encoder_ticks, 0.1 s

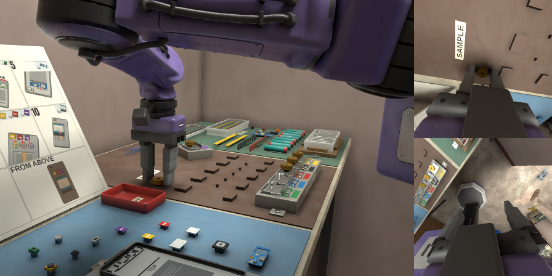R joints 151 68 69 122 2 -139 110, 338 -257 308, 0 0 -100, 0 -100 0, 94. L joints 104 64 65 105 -60 -91 13, 492 311 20, 0 -1 -100, -80 -59 0, 36. Torso joints 686. Base. Camera -158 587 252, 84 -50 -21, -50 -86 3
3763,2817,2836,3433,2066,465,3295,94,3232,2777,2791,3241,1368,1009,2192,36,686,0,0,2048

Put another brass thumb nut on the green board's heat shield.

3762,2817,2836,3433,2066,465,3295,94,3230,2775,2791,3239,1366,1012,2191,12,686,0,0,2048
